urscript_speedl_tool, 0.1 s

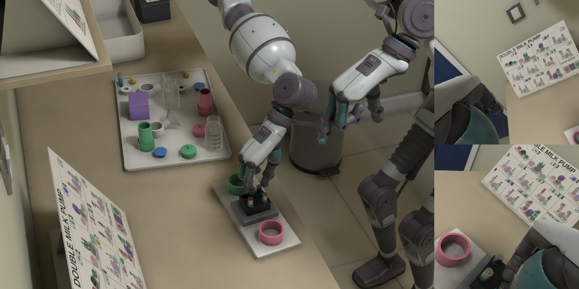R 87 1129 1214, -2 100 -2, -82 -3 -57, 9, tips 21 37 153, 23 78 155, 9 55 85. L 249 800 1023, 0 100 0, 87 0 50, 83, tips 22 14 152, 22 -126 154, 8 -54 93. Base. Camera 1213, -1 64 77, 100 1 0

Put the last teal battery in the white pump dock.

speedl(in_tool([-0.089, 0.009, -0.132, -0.02, 0.01, -0.04]), a=5) # right
rq_move(236) # right
set_thumb([0.000, 0.000, 0.000]) # right
set_index([0.000, 0.000, 0.000]) # right
set_middle([0.000, 0.000, 0.000]) # right
speedl(in_tool([0.000, 0.000, 0.000, 0.00, 0.00, 0.00]), a=5) # left
rq_move(76) # left
set_thumb([0.000, 0.000, 0.000]) # left
set_index([0.000, 0.000, 0.000]) # left
set_middle([0.000, 0.000, 0.000]) # left
set_base([0.000, 0.000, 0.00])
